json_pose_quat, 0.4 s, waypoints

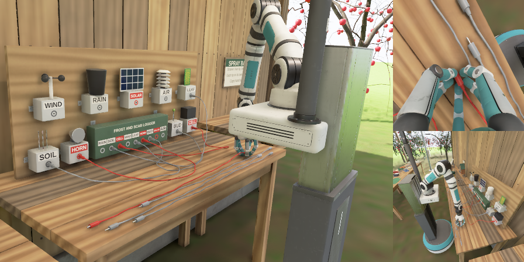R 372 -318 17, 1 -24 -97, -5 97 -24, 20, tips 0 -17 145, 17 -6 147, 10 14 146, -11 15 146, -18 -6 146. Base. Camera -370 1099 514, 58 -78 -25, -79 -60 6
{"arm": {"position": [0.372, -0.318, 0.017], "rotation": [0.002, -0.025, 0.993, -0.120], "gripper": 0.020, "thumb": [0.000, -0.017, 0.145], "index": [0.017, -0.006, 0.147], "middle": [0.010, 0.014, 0.146], "ring": [-0.011, 0.015, 0.146], "little": [-0.018, -0.006, 0.146]}, "base": [0.000, 0.000, 0.000]}

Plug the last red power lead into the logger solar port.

{"arm": {"position": [0.372, -0.325, 0.017], "rotation": [0.004, -0.025, 0.988, -0.155], "gripper": 0.024, "thumb": [0.000, -0.023, 0.147], "index": [0.010, -0.003, 0.147], "middle": [0.010, 0.015, 0.147], "ring": [-0.012, 0.016, 0.146], "little": [-0.012, -0.003, 0.146]}}
